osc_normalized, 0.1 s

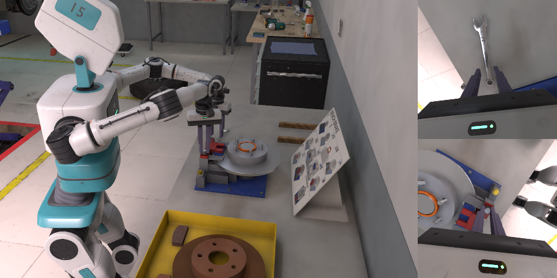R 464 100 143, 0 0 -100, -100 -9 0, 16. L 536 427 45, 0 0 -100, 89 -46 0, 39. Base. Camera 409 -1257 909, 5 88 -47, 100 -5 0

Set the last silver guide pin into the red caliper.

[0.000, 0.000, 0.000, 0.000, 0.000, 0.000, 0.60, 0.000, 0.000, 0.000, 0.000, 0.000, 0.000, 0.38, 0.000, 0.000, 0.000]
